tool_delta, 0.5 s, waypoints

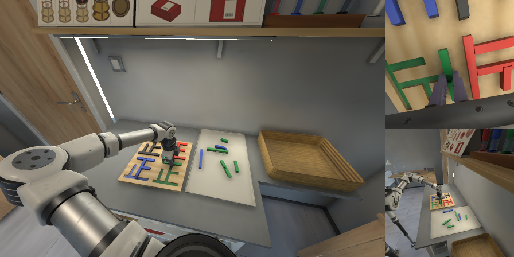R -112 569 432, 0 100 0, 17 -1 98, 13. Base. Head 3 38. Camera 599, 0 62 79, 100 0 0

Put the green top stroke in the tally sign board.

R500500500501500500511 B500500500
